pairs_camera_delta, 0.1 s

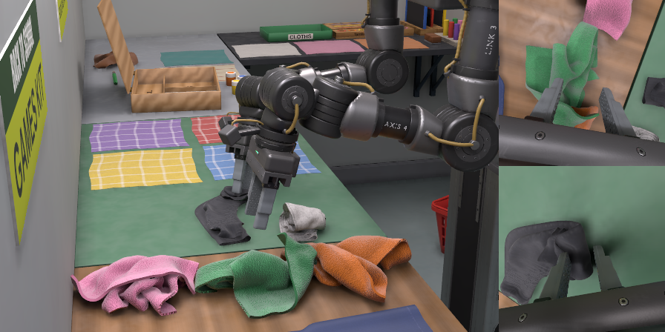R -15 48 1669, -16 99 7, 52 2 86, 31. L 12 80 1268, -22 93 28, -24 -33 91, 48. Base. Camera 1437, -1 -94 -34

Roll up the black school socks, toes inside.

R: position x=-3 y=+3 z=-2 rotation rx=+2.2 ry=+0.4 rz=-1.0 grip=-4 | L: position x=+0 y=+0 z=+0 | base forward=+0 left=+0 turn_left=+0.0
